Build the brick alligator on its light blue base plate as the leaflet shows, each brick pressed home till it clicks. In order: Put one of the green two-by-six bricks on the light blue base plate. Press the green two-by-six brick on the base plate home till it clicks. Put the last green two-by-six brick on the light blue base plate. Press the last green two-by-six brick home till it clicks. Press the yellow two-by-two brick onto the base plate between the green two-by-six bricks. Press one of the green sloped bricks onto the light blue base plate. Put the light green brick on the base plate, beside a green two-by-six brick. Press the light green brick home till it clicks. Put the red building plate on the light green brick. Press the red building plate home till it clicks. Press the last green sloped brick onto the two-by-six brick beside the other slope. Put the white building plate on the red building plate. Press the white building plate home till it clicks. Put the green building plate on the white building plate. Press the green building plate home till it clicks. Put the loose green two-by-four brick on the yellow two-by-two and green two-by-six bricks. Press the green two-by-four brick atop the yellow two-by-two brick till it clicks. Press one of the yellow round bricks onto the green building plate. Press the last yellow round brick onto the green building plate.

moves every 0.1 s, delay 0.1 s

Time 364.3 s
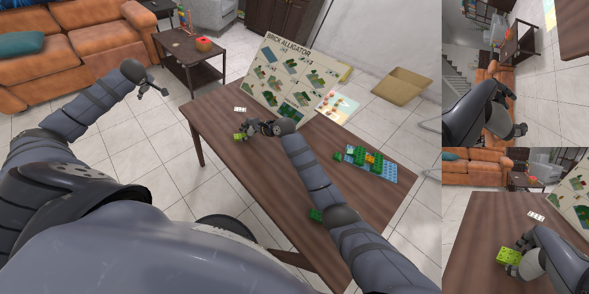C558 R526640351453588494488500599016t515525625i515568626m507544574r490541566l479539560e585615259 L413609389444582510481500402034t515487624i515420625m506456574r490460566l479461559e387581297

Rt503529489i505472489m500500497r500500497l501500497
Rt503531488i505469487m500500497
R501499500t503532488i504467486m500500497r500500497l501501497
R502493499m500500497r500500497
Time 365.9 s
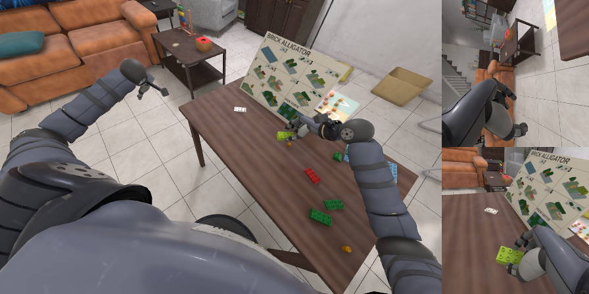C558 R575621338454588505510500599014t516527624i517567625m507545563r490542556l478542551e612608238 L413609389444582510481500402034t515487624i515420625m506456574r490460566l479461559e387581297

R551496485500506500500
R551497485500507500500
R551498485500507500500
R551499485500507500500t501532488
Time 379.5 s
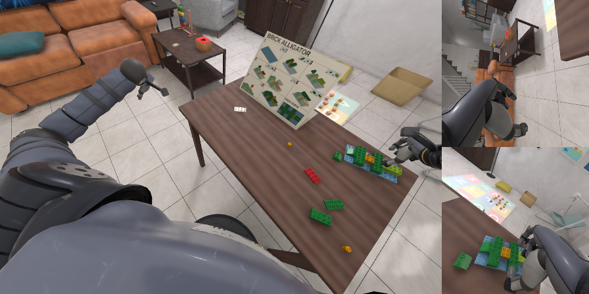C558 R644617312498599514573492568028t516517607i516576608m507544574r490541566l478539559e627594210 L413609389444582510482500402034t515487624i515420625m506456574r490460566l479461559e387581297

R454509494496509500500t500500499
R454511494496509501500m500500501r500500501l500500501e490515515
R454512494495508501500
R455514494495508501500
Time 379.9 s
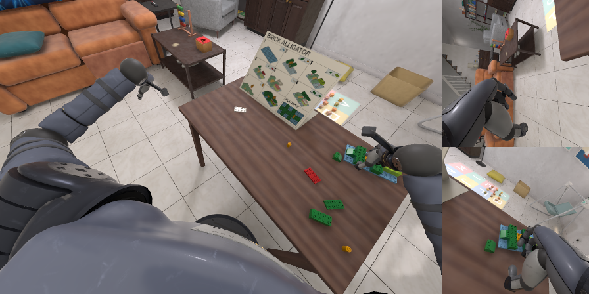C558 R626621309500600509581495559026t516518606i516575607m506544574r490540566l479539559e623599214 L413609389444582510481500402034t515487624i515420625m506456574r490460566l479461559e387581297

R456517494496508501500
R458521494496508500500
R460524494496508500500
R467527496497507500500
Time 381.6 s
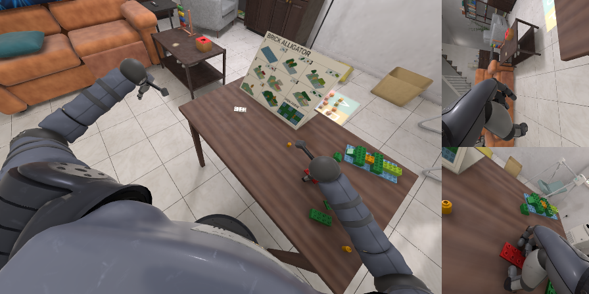C558 R595645304500600500591500541027t516518606i516575607m506544574r490540566l479539560e606617223 L413609389444582510481500402034t515487624i515420625m506456574r490460566l479461559e387581297

R500502500
hold
Ri500501501
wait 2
Rt501505500i501496501
hold
Ri501495501
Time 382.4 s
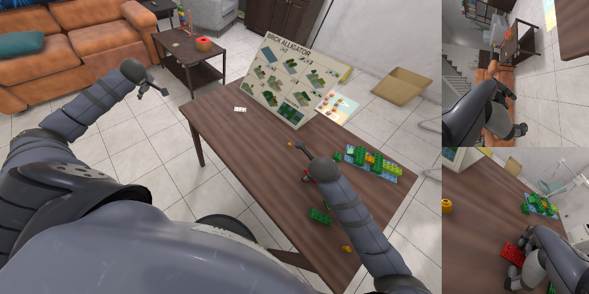C558 R595646304500600500591500541026t516518606i516575607m506544574r490540566l479539560e606617223 L413609389444582510481500402034t515487624i515420625m506456574r490460566l479461559e387581297

Ri500495500
Rt500501500i500495500
Rt500499500i500495500
Rt499496500i500496501
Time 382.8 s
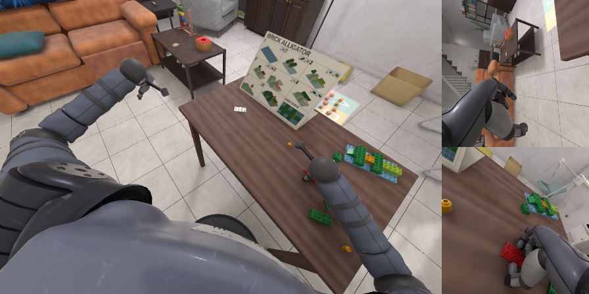C558 R595646304500600500591500541018t517523606i517569607m506544574r490540566l479539560e606617222 L413609389444582510481500402034t515487624i515420625m506456574r490460566l479461559e387581297

Rt500499500i500500501
Rt500504499i500499499m500500499r500500499l500500499
Rt501508498i501496498m500500497r500500497l500500497
Rt501508498i501494498l501500497
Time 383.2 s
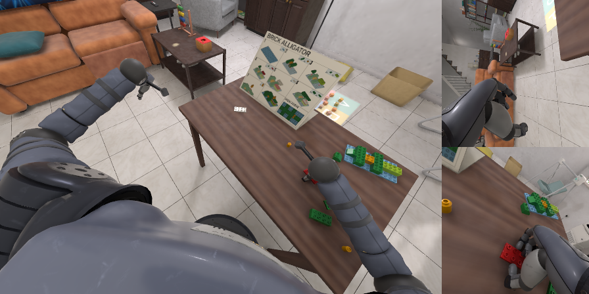C558 R595646304500600500591500541018t517522606i517567607m506544574r490540566l479539560e606617222 L413609389444582510481500402034t515487624i515420625m506456574r490460566l479461559e387581297

Rm500500497r500500497
R500501500i501493498m500500497r500500497l501501498
Rm500500497l500500498
Rm500500497r500500497l500500498
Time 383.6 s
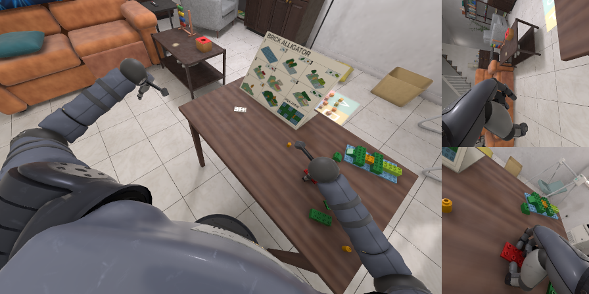C558 R595646304500600500591500541016t517525606i517567607m506544570r490540562l479540556e606617222 L413609389444582510481500402034t515487624i515420625m506456574r490460566l479461559e387581297

Rm500500497r500500497l500500498
hold
Rm500500497r500501497l500501498
hold
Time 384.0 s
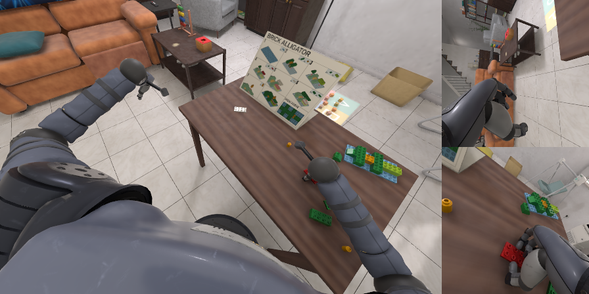C558 R595646304500600500591500541015t517525606i517567607m506544566r490540559l479540554e606617222 L413609389444582510481500402034t515487624i515420625m506456574r490460566l479461559e387581297

hold
R500500500m500501498r499501499l500501498e503497501
R500496500
R501493500
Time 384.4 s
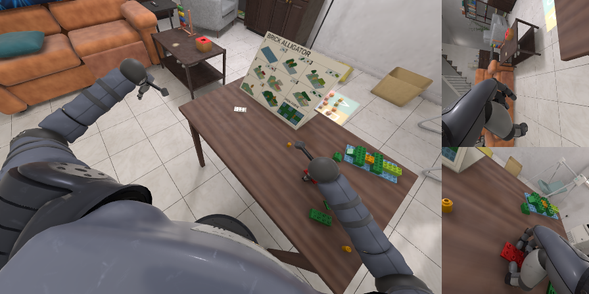C558 R595645304500600500591500541016t518525607i517567607m506545563r490541557l478541551e606616223 L413609389444582510481500402034t515487624i515420625m506456574r490460566l479461559e387581297

R500491500t499505498r500502499
R500492500
hold
hold
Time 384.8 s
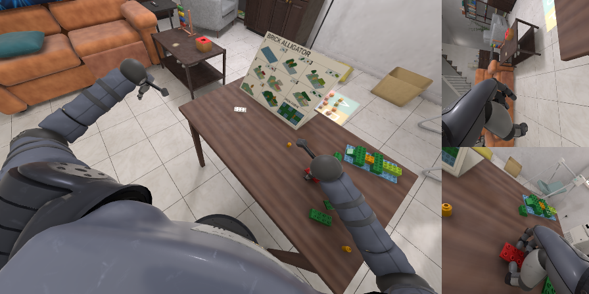C558 R595643304500600500591500541016t517525607i517567607m506545563r490543556l478542551e607616224 L413610389444582510481500402034t515487624i515420625m506456574r490460566l479461559e387581297

hold
R501493500
R504486500500499500500
R512479501500498500500
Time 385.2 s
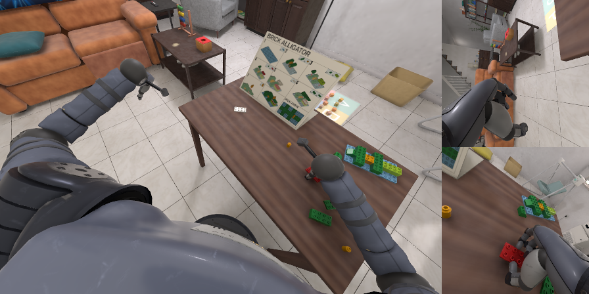C558 R595641304500600500591500541016t517525607i517567608m506545563r490543556l478542551e607616224 L413610389444582510481500402034t515487624i515420625m506456574r490460566l479461559e387581297

R521476501500496501500
R533475502500493501500
R542478503500491502500
R548482504501491502500
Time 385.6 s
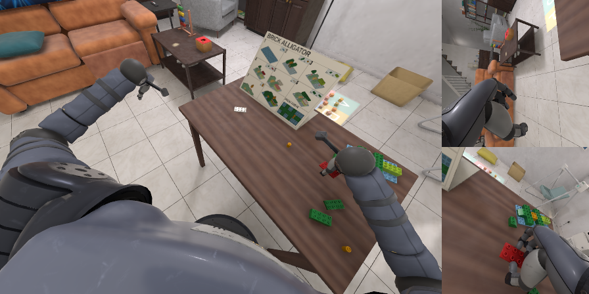C558 R607630305498600500587502549016t517525607i517567608m506545563r490543556l478542551e613610223 L413610389444582510481500402034t515487624i515420625m506456574r490460566l479461559e387581297

R552486504501490502500e524474480
R553491504501489502500
R554494504501489502500
R554497504501489502500
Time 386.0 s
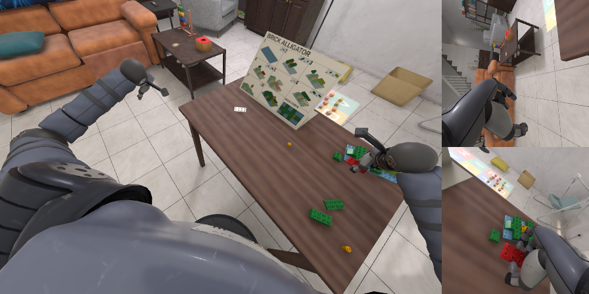C558 R632625307494600500577505564016t517525607i517567608m506545563r490543556l478542551e625598214 L413609389444582510481500402034t515487624i515420625m506456574r490460566l479461559e387581297

R554499504501490502500
R554503504501490502500
R554506504501489502500
R552510504501490502500
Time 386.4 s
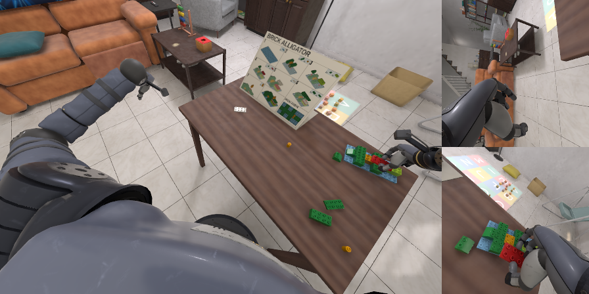C558 R652625309491600499567507574016t517525607i517567608m506545563r490543556l478542551e628593213 L413609389444582510481500402034t515487624i515420625m506456574r490460566l479461559e387581297

R548514504501491502500
R538518503500492501500
R528520502500494500500
R516519502500496500500
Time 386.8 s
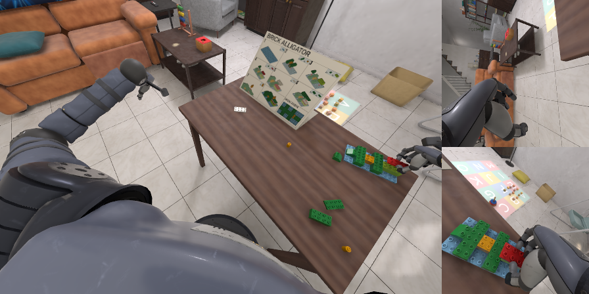C558 R673632311488599498556508583016t517525607i517567608m506545563r490543556l478542551e628591221 L413609389444582510481500402034t515487624i515420625m506456574r490460566l479461559e387581297

R507516501
R502509500
hold
hold
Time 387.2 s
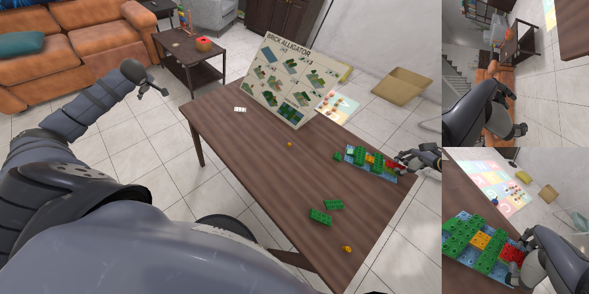C558 R675637311488599498554508583016t517525607i517567608m506545563r490543556l478542551e628592223 L413609389444582510481500402034t515487624i515420625m506456574r490460566l479461559e387581297

hold
R500502500
R501503500501501501500
R500504500
R500504500500500500500
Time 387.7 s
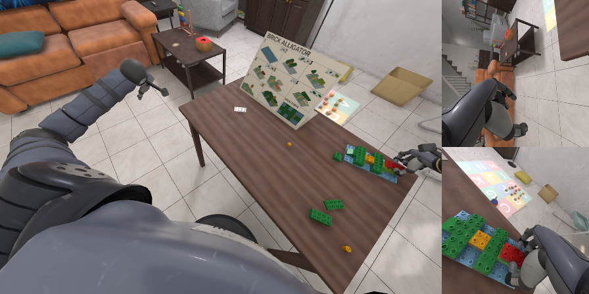C558 R675638311487599499555508583016t517525607i517567608m506545563r490543556l478542551e627592223 L413609389444582510481500402034t515487624i515420625m506456574r490460566l479461559e387581297

R500503500
R501502501
R500503500
R499503499
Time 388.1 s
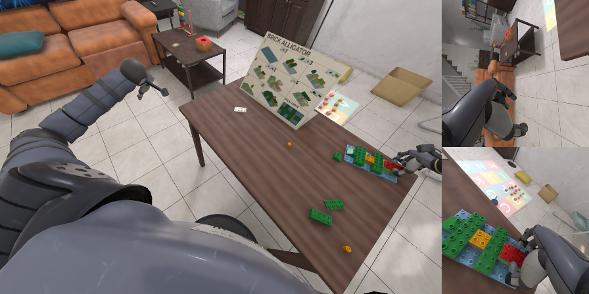C558 R675638311488599499555508583016t517525607i517567607m506545563r490543556l478542551e628592223 L413610389444582510481500402034t515487624i515420625m506456574r490460566l479461559e387581297

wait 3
R500502499t500503499i501496499
R500501500t500501500i500499500
R500501500500500500500t500498500i500502500
R500500500t499497501i499503500
R500495500t499495501i499504500
R501490501501500499500t499493500i499508500m500499503r500499502l500499501
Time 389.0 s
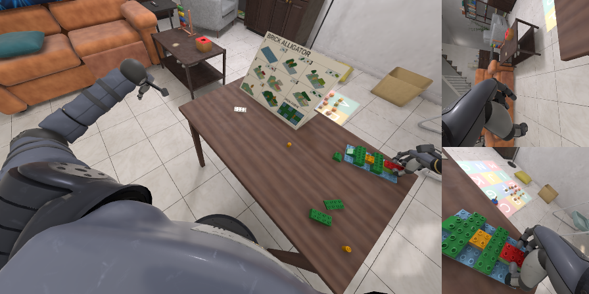C558 R675638311488599499555508583018t517523607i517569608m506545563r490543556l478542551e627592223 L413610389444582510481500402034t515487624i515420625m506456574r490460566l479461559e387581297

R504487506504500494500t498489505i498512506m500500506r500497503l501498505
R508488512507499489500t499492504m500500506r500499505l500499504
R509491516509499487500t499495504m500500506r500499503l501498504
R508494515509499487500m500499505r500501504l500499504
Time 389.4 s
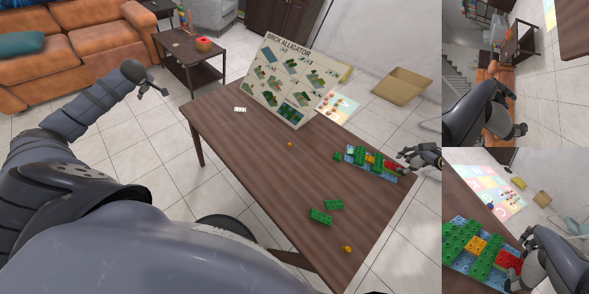C558 R678633315499600506555495584035t515512611i515582613m506544569r490541560l478540555e627593222 L413609389444582510481500402034t515487624i515420625m506456574r490460566l479461559e387581297

R505497509506499492500m500499504r500499505l501499504
R502499503502500497500m500500503r500499505l500501503
Rl501500502
Rl500500501
